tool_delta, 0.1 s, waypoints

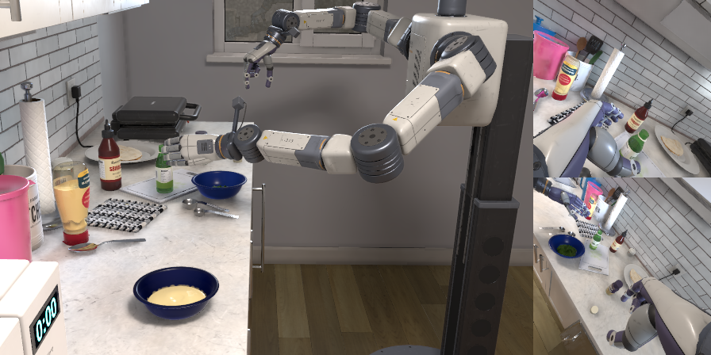R -24 330 1940, 0 100 0, -91 0 -42, 37, tips 15 11 125, 15 83 126, 6 43 74, -10 40 66, -22 39 59. L -205 419 1498, -41 34 84, 91 8 41, 80, tips 15 1 124, 21 -94 125, 4 -95 125, -13 -95 121, -28 -95 107. Camera 585, 1 32 95, 100 -2 0

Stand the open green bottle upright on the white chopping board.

done
